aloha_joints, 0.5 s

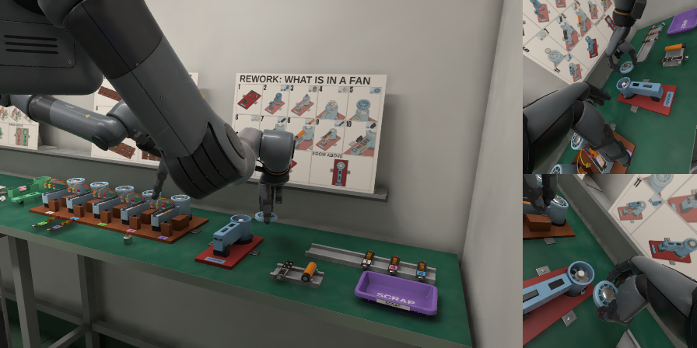R joints 29 13 -53 82 36 -52 -9, 520 89 92, 0 0 -100, 45 89 0, 49, tips 17 15 124, 27 81 125, 6 79 125, -14 43 56. L joints -28 55 -44 138 -22 -61 71, 317 190 149, 2 -1 -100, -100 -5 -2, 96, tips 17 13 122, 29 -106 123, 6 -107 125, -18 -107 121. Torso joints 803. Base. Camera 68 -716 418, 46 86 -23, 88 -47 2
[-0.484, 0.960, -0.761, 2.409, -0.384, -1.059, 1.232, 1.00, 0.017, 0.013, 0.122, 0.029, -0.106, 0.123, 0.006, -0.107, 0.125, -0.018, -0.107, 0.121, 0.505, 0.226, -0.920, 1.439, 0.631, -0.915, -0.157, 0.51, 0.017, 0.015, 0.124, 0.027, 0.081, 0.125, 0.006, 0.079, 0.125, -0.014, 0.043, 0.056, 0.803, 0.000, 0.000, 0.000]

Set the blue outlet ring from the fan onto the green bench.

[-0.483, 0.960, -0.761, 2.410, -0.382, -1.060, 1.232, 1.00, 0.017, 0.013, 0.122, 0.029, -0.106, 0.124, 0.006, -0.107, 0.125, -0.018, -0.107, 0.121, 0.472, 0.189, -0.963, 1.288, 0.401, -0.764, 0.148, 0.35, 0.021, 0.046, 0.116, 0.026, 0.063, 0.122, 0.006, 0.064, 0.121, -0.013, 0.043, 0.056, 0.802, 0.000, 0.000, 0.000]
